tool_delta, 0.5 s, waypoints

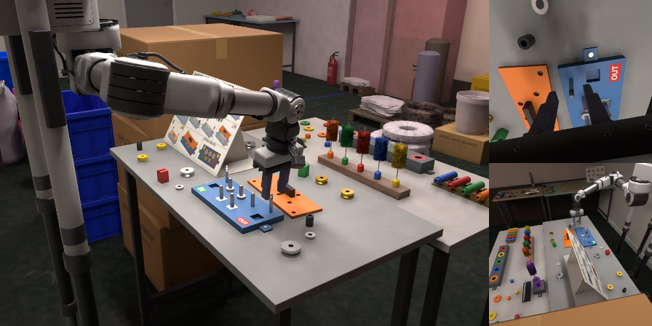R 70 471 973, -8 98 16, -81 3 -59, 39. Base. Camera 550, 0 38 93, 100 0 0

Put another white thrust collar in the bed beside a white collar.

R606486505495518480500
